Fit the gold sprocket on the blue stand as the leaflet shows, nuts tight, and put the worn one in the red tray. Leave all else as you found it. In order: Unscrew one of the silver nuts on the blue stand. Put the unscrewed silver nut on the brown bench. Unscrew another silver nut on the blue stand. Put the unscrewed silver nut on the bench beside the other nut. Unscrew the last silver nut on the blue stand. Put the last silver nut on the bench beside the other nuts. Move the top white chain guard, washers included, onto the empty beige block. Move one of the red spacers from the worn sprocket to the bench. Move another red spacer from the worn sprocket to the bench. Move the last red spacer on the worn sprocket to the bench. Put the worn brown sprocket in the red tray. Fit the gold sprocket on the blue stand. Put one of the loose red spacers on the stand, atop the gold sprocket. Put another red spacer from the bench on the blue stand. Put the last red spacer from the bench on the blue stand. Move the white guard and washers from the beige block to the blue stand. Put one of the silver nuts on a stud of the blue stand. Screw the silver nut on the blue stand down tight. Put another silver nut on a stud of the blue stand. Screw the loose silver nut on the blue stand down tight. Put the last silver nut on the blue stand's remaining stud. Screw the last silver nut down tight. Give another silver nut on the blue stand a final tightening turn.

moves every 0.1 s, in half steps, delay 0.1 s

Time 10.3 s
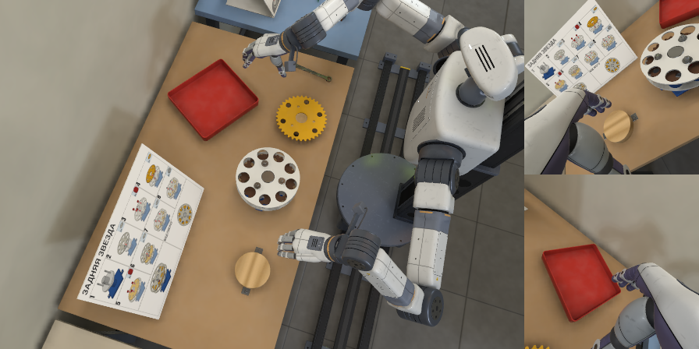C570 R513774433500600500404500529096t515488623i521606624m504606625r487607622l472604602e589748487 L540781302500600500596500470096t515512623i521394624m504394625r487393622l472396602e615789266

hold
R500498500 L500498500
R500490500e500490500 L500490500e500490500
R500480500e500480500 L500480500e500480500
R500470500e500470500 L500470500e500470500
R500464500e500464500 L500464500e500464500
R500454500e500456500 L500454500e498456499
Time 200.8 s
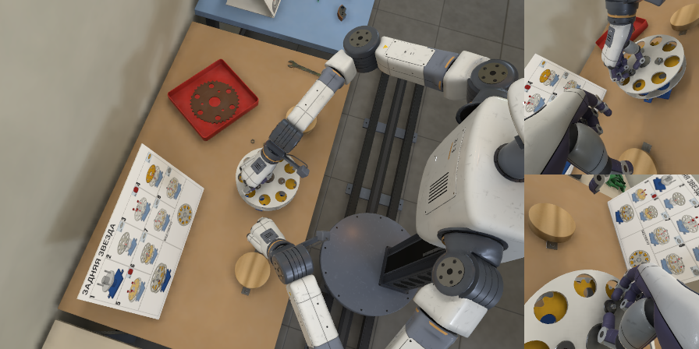C570 R509809353501600501425502434009t518530607i518564608m506543574r490540566l479539560e580743429 L516786307500600499553499415049t515497624i515409625m506456574r490460566l478461560e560746211

R497500501497428501500
R499500497497436501500t500505500i501495500
R499498497497460501500
Ri499500500
Rt500502500i499503500
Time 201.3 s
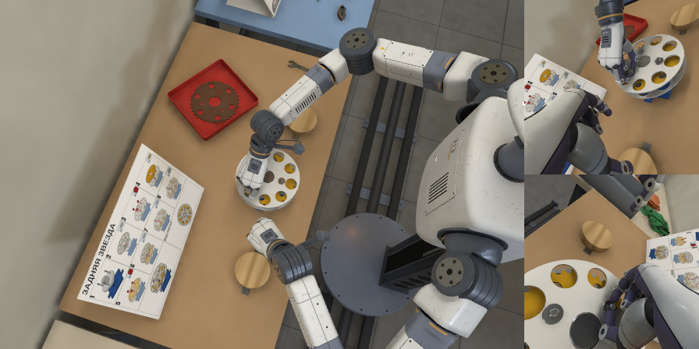C570 R508809352500600500465500406003t518533607i519560608m506543574r490540566l479539560e576741426 L516786307500600499553499415049t515497624i515409625m506456574r490460566l478461560e560746211

Rt500502498i500495498r500500499l500500499
Rt501508494i502487494m500500497r500500497l501500497
Rt502514491i504482490
Rt502514492m500500497r500500497l501501497
R499500502500508500500t502516491i503484490m500500497r500500497l501500497
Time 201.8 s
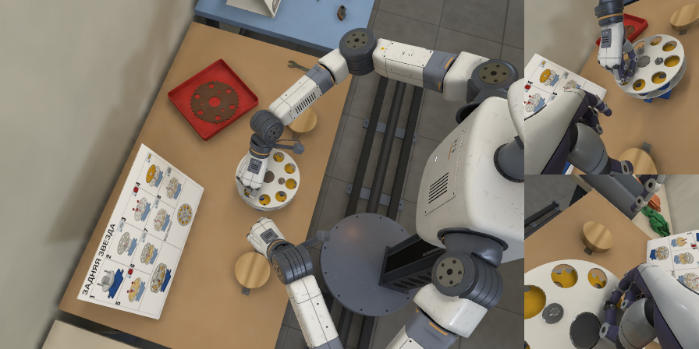C570 R508809352500600500465500406001t518535605i518559607m507543571r490540563l479539557e576742426 L516786307500600499553499415049t515497624i515409625m506456574r490460566l478461560e560746211

R501502503502534501500t502517491i504483490m500500497r500500497l501500498
R501502503503558499500t502516491m500500497r500500497l500500498
R502504504500570500500i503483490m500500497r500500497l500500498e515498521
R501504503498572499500
R502504504500574500500t502516490m500500497r500501498l500501498
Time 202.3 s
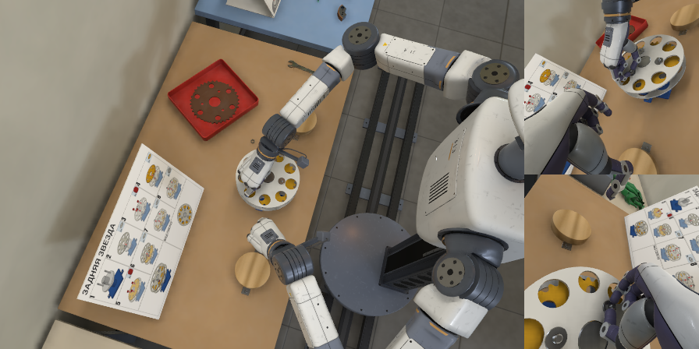C570 R509809353500600500431500428001t518535606i518559608m507543566r490539559l479539554e578740429 L516786307500600499553499415049t515497624i515409625m506456574r490460566l478461560e561746211

R502504504500580500500
R502504504500588500500
R502504504500590500500m500501499r500501499l500501499
R502502504500586500500
R502502504502570501500
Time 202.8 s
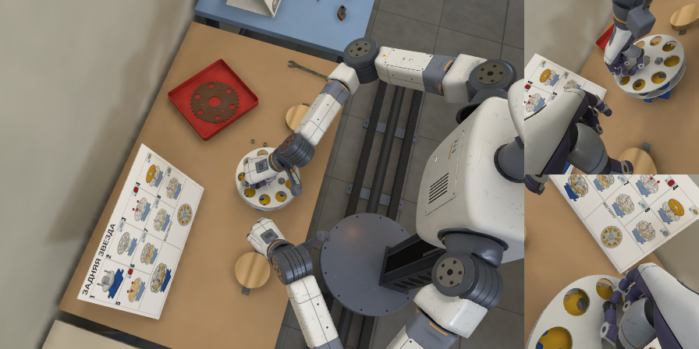C570 R509809353500600499400500492001t517535606i518559608m507544564r490541557l478541552e581751425 L516786307500600499553499415049t515497624i515409625m506456574r490460566l478461560e561746211

R501502503503552499500i504483489m500501499r499501499l500501499e489520460
R502502501501544498500
R502504501501542498500
R502504501500542500500r500502499
R502502501500542500500
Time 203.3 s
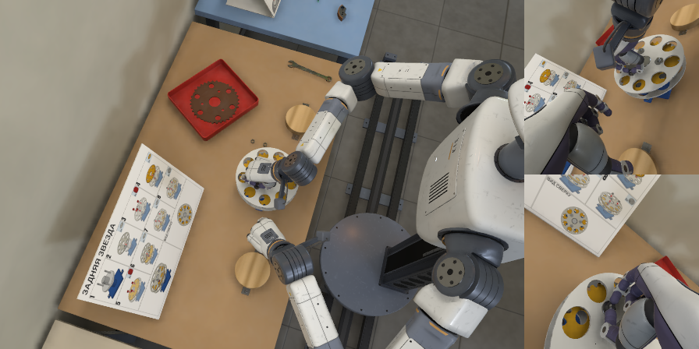C570 R509809353500600500408500540002t517535606i518558608m507545562r490542556l478542551e579758413 L516786307500600499553499415049t515497624i515409625m506456574r490460566l478461560e561746211

R503502502501542498500e488510462
R502504501501538498500t502511494i502488493
R502504501500522500500t501503499i501497499r500499500
R502504501500508500500t501499500i500501500
Rt501496501i500504500
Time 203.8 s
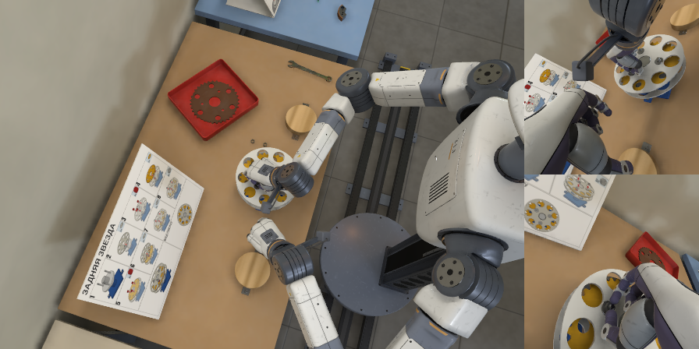C570 R509809353499600500421500561002t516534606i518559608m507545562r490543556l478542550e577760407 L516786307500600499553499415049t515497624i515409625m506456574r490460566l478461560e560746211

Rt500495500i499505500
hold
Rt500498500m500500501r500500501l500500501
R499498497t500501500i500501500m500499503r500499502l500499501
Rm500499507r500499504l500499503
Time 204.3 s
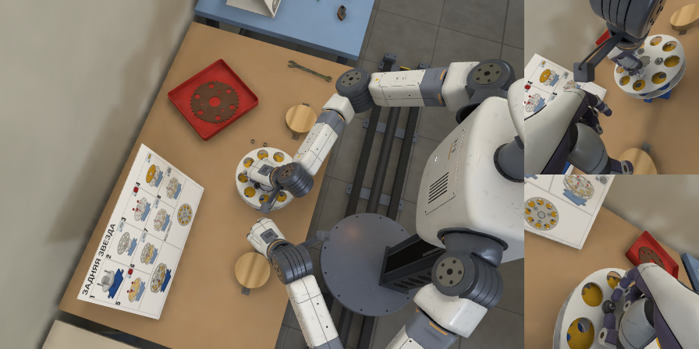C570 R510809353500600500421500561010t517529606i518563608m507545563r490542556l478542551e577760407 L516786307500600499553499415049t515497624i515409625m506456574r490460566l478461560e560746211

Rt501500500m500498507r500497504l501498505
Rm500500506r500499506l501499503
Rm500500505l501498503
Rr500501503l501498503
Rr500500502
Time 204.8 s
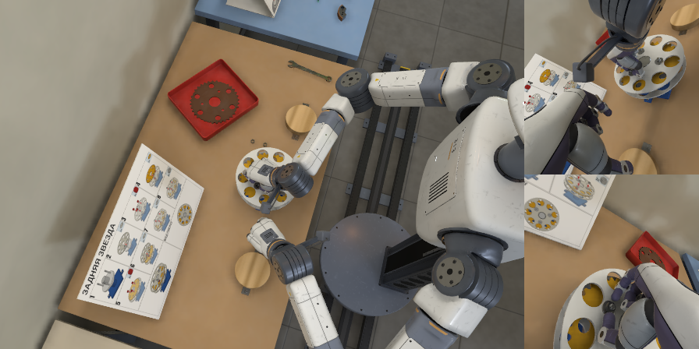C570 R509809353500600500421500561009t518530606i518564608m507543573r490540564l479539557e577760407 L516786307500600499553499415049t515497624i515409625m506456574r490460566l478461560e560746211

R500500500500472500500r500500502l500500502
R498500499500432500500r500500502e513476562
R497500501500404500500
R499500502500396500500l500501501
R499500502500396500500e514452572
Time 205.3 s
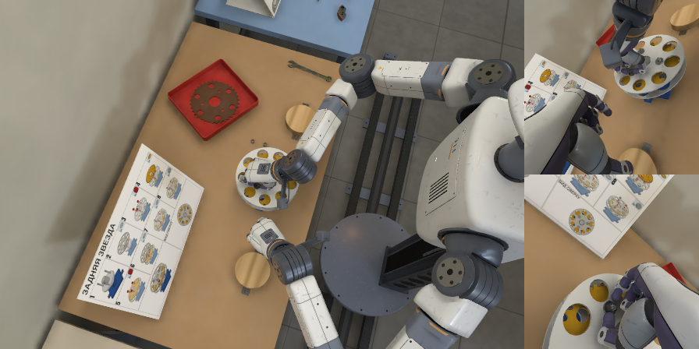C570 R509809353500600501401500516009t518530606i518564608m507543574r490540566l479539559e579756417 L516786307500600499553499415049t515497624i515409625m506456574r490460566l478461560e561746211

R498500499498396499500
R497500498498404499500
R497498501498414499500
R496498502497426501500t500505500i501495500
R496498502497454501500
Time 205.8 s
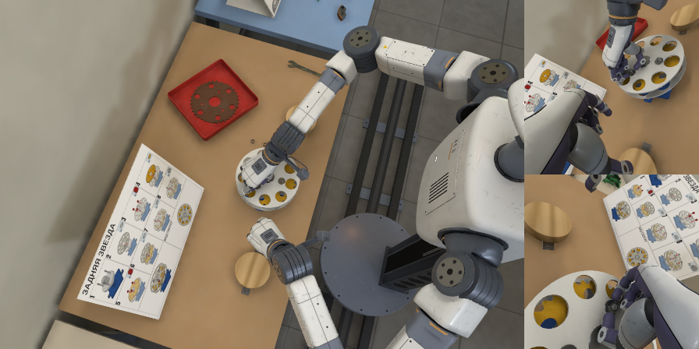C570 R509809353500600501426501433008t518530606i518563608m507543574r490540566l478539560e579741429 L516786307500600499553499415049t515497624i515409625m506456574r490460566l478461560e561746211

Ri500497500
R500500500500496500500t500501500i500501499
Rt500501498i500495497r500500499l501500499
Ri501495498m500500499r500500498
R500500500t500502499i501495499m500500498l500500498
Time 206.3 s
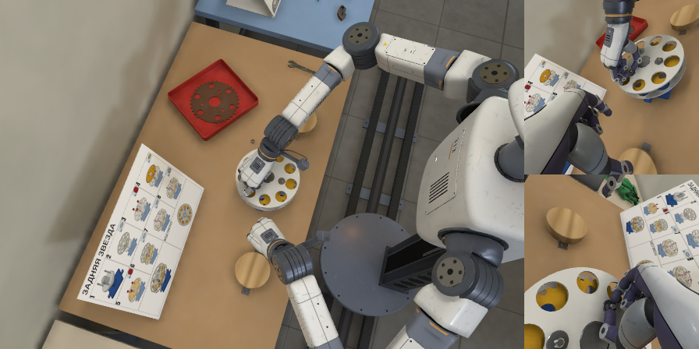C570 R508809353500600501432500427002t518534605i518559607m507543574r490540565l479539559e578740429 L516786307500600499553499415049t515497624i515409625m506456574r490460566l478461560e561746211

Rt501503499i501495499m500500497r500500498
Rt501504499r500500498l500500498
Rt501505498i501494498m500500498
R502502501500502500500t500506498i501493497r500501498
R502502501500514500500t500507497i501492496
R502502501500526500500m500500499l500501499e503504502
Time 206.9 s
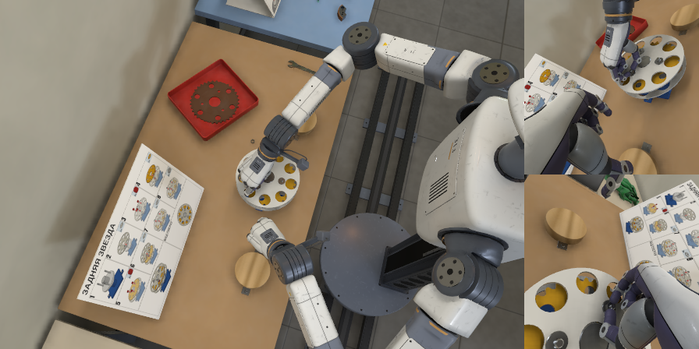C570 R508809353500600500431500428001t518534606i519558608m507543570r490540562l479539556e578740429 L516786307500600499553499415049t515497624i515409625m506456574r490460566l478461560e561746211

R502502501500532500500t501508496i501491495
R502502501500534500500t502509496i502490495
R502502501500534500500m500500499r500500499
R502502501500534500500t503510495i502489494
R502502501500534500500
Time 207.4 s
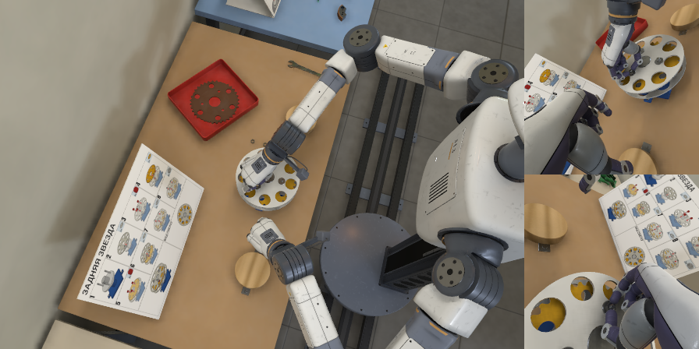C570 R509809353500600500415500448001t516534606i518559608m507543569r490541561l478540556e580743429 L516786307500600499553499415049t515497624i515409625m506456574r490460566l478461560e561746211

R502502501500534500500t504511495i503488493l500500499
R502502501500534500500t504512494i503487492m500500499
R503502499500534500500
R503504495500534500500t503513493i499486491r499500499e495516481
R503504495500532500500t502510495i496487492r500500499
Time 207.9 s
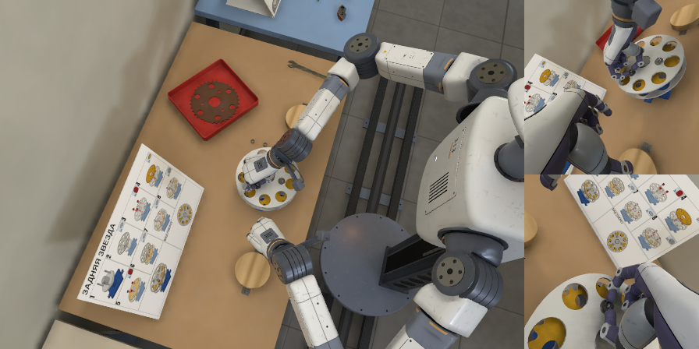C570 R509809354500600500402500479001t517534606i525558608m507543568r490541561l478540555e581749426 L516786307500600499553499415049t515497624i515409625m506456574r490460566l478461560e561746211

R502502497501522498500t502504499i499496498
Rt502499500i505501500r500500501
Rt501497500i502503500r500500501
Rt501495500i502505500
Ri502503500
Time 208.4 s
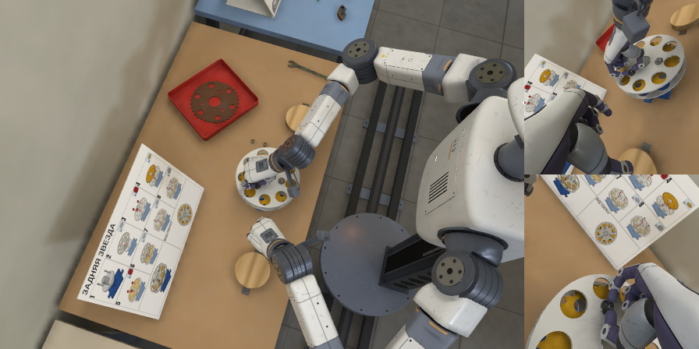C570 R509809353500600500400500491004t517532606i524560608m507543567r490541561l478540554e580750424 L516786307500600499553499415049t515497624i515409625m506456574r490460566l478461560e561746211

Rt500499500i499503500m500500503r500500502l500500502
Ri496502500m500500504r500499503
Ri495501500m500500505r500499503
Ri496500500r500500502l500500502
R500500500i498500500m499500502r500500502
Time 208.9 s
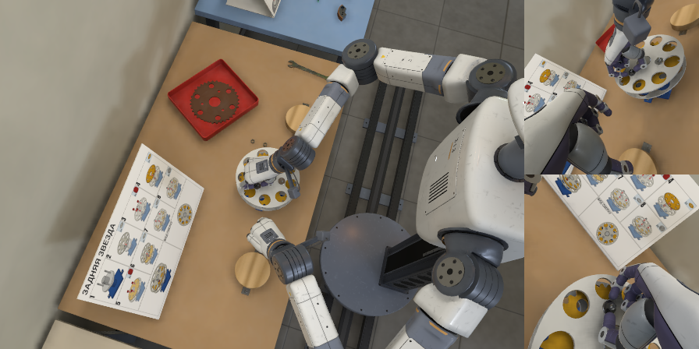C570 R509809353501600500400501491008t517530606i521564608m507543571r490540563l478540556e580750424 L516786307500600499553499415049t515497624i515409625m506456574r490460566l478461560e561746211

Ri498500500r500500502
Rm500500501l501500501
Rl501499502
R501490503l500499501
R501468503l500499501
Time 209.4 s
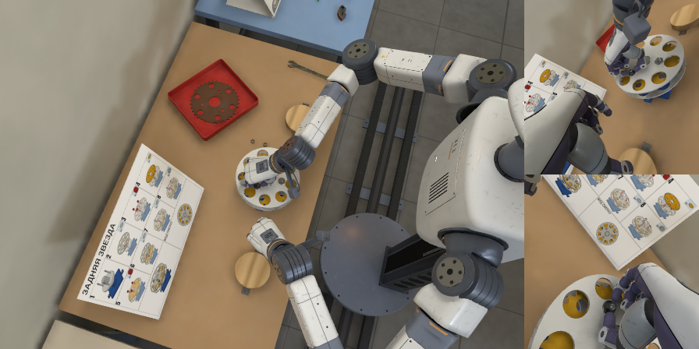C570 R509809353500600500400500491008t517530606i518564608m506543574r490540566l479540559e580750424 L516786307500600499553499415049t515497624i515409625m506456574r490460566l478461560e561746211

R504458524t500498500i499502500
R508468559500502500500
R514484591500506500500e542476566
R516492607500508500500
R517498609500508500500
